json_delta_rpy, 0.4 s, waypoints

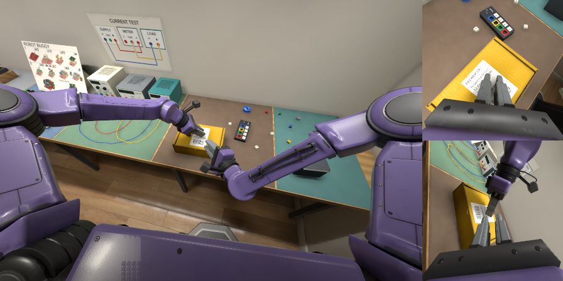R 435 53 1005, 79 55 -26, 43 -19 88, 16. L 539 104 951, 25 -52 -82, -90 -44 0, 13. Base. Camera 125 9 1461, 59 7 -81, 12 -99 0

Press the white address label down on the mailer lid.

{"right": {"position": {"x": -1.1, "y": -0.1, "z": 0.1}, "rotation": {"roll": 0.0, "pitch": -0.5, "yaw": 0.0}}, "left": {"position": {"x": -33.1, "y": 1.9, "z": -15.3}, "rotation": {"roll": 0.2, "pitch": -0.1, "yaw": -0.1}}}
